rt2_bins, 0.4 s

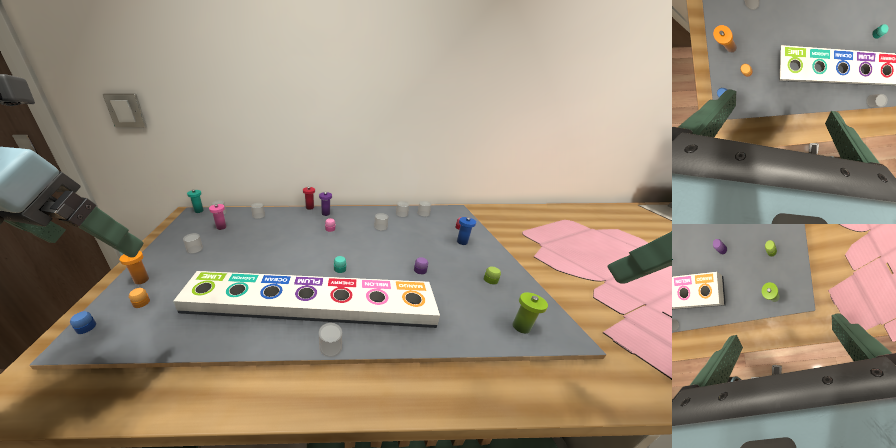R 480 -319 216, 46 9 -89, 17 -99 -2, 110. L 480 320 218, 47 -8 -88, -17 -99 0, 110. Base. Head 5 30. Camera 230 8 393, 87 7 -50, 8 -100 0

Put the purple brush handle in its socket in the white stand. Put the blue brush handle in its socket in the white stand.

0 128 128 128 128 128 128 0 128 128 128 128 128 128 0 204 147 126 128 128
